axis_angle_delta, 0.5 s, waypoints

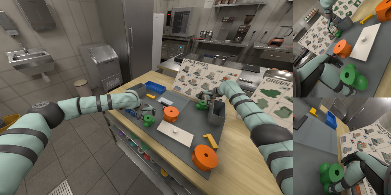R 702 -388 79, 0 0 -100, 97 25 -1, 68, tips 13 -1 105, 18 80 105, 4 79 105. L 548 8 79, 0 0 -100, -58 82 0, 68, tips 13 1 104, 18 -79 105, 4 -80 106. Base. Camera 158 2 548, 78 3 -63, 3 -100 -1

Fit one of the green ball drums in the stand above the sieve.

right position: 0.1 0.0 -1.5; rotation: 0.17 -0.99 0.01 0.4; gripper: 6.8; thumb: 0.0 0.0 0.0; index: 0.0 0.0 0.0; middle: 0.0 0.0 0.0
left position: 0.0 -0.1 -1.4; thumb: 0.0 0.0 0.0; index: 0.0 0.0 0.0; middle: 0.0 0.0 0.0
base: 0.0 0.0 0.0
